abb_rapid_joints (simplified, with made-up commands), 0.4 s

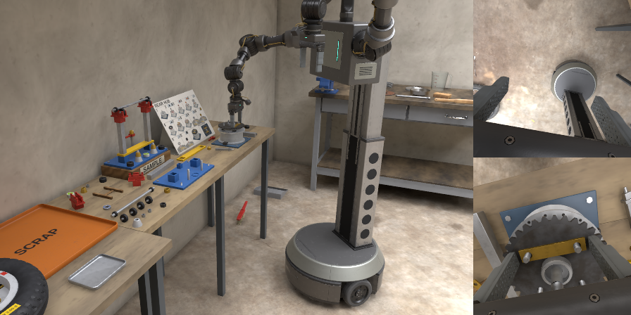R joints 79 50 -115 96 -58 -10 -1, 464 -390 116, -1 0 -100, 70 72 0, 93. L joints -27 139 38 112 -71 39 147, 449 374 541, 0 0 -100, 0 -100 0, 110. Torso joints 906. Base. Camera 1288 1806 785, -33 -88 -35, -94 35 0
T_ROB_R: MoveAbsJ [79.1,49.9,-114.5,95.7,-57.9,-9.7,-1.3], v10, fine, tool0;
T_ROB_R: g_MoveTo 92.9;
T_ROB_L: MoveAbsJ [-27.0,139.4,38.5,111.9,-71.4,39.0,146.6], v10, fine, tool0;
T_ROB_L: g_MoveTo 110.0;
Set_torso [906.1];
Set_base [0.0,0.0,0.0];

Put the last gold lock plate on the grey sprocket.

T_ROB_R: MoveAbsJ [87.4,57.2,-113.9,102.1,-64.5,-6.3,7.6], v200, fine, tool0;
T_ROB_R: g_MoveTo 97.9;
T_ROB_L: MoveAbsJ [-26.9,139.5,38.6,112.0,-71.5,39.1,146.8], v10, fine, tool0;
Set_base [-0.1,0.0,0.0];
